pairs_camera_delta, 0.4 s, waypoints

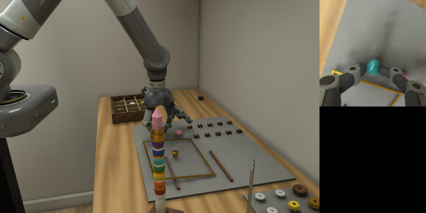R 1 92 1032, 5 93 36, 82 -24 52, 22, tips 0 -24 176, 30 126 156, 0 21 176, -30 126 156. Base. Camera 486, -3 -94 -35

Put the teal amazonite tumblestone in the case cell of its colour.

position x=-1 y=-19 z=-5 rotation rx=+0.0 ry=+0.0 rz=+0.1 grip=-14 thumb thumb_x=+0 thumb_y=+6 thumb_z=-2 index index_x=+0 index_y=+0 index_z=+0 middle middle_x=+0 middle_y=-7 middle_z=-2 ring ring_x=+0 ring_y=+0 ring_z=+0 | base forward=+0 left=+0 turn_left=+0.0
